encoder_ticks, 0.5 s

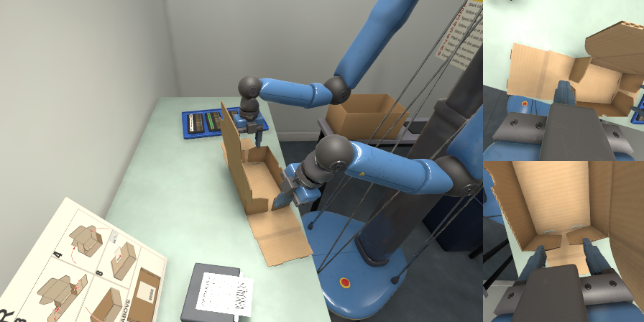R joints -8 16 88 2 -103 -92, 528 -146 94, 0 4 -100, 98 18 1, 71. L joints -3 -4 115 10 -90 22, 478 155 123, 34 -20 -92, 24 -93 29, 0. Torso joints 741. Base. Camera 639 563 635, -9 -75 -65, -99 11 2
1961,2231,3046,2074,871,997,71,2015,2004,3351,2167,1028,2293,0,741,0,0,2048

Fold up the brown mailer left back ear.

2039,2239,3005,2190,878,942,72,2406,2010,3236,2535,975,1950,0,741,0,0,2048
